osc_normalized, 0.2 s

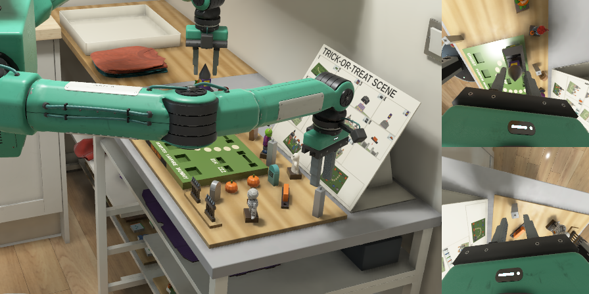R 781 -195 913, 0 0 -100, -79 -61 0, 36. L 584 294 983, 0 0 -100, 99 -13 0, 40. Base. Camera 294 -1576 1709, 16 88 -45, 99 -16 5

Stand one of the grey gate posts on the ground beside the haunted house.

[0.000, 0.000, 0.000, 0.000, 0.000, 0.000, 0.35, 0.014, -0.005, 0.153, -0.002, 0.004, 0.020, 0.27, 0.000, 0.000, 0.000]
